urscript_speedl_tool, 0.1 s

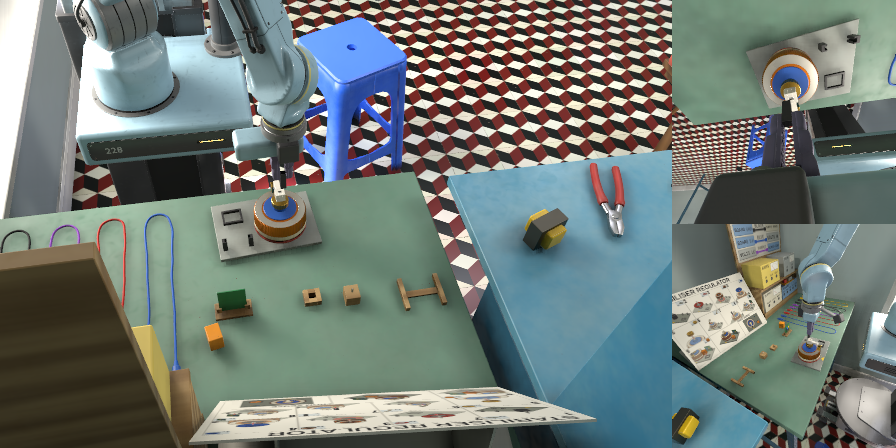R -45 730 696, 1 100 -1, -97 0 -24, 9. Base. Camera 875, 4 78 63, 100 -5 0

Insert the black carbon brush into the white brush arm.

speedl(in_tool([-0.130, 0.012, 0.040, 0.03, -0.02, -0.09]), a=5)
rq_move(255)
set_base([0.000, 0.000, 0.00])
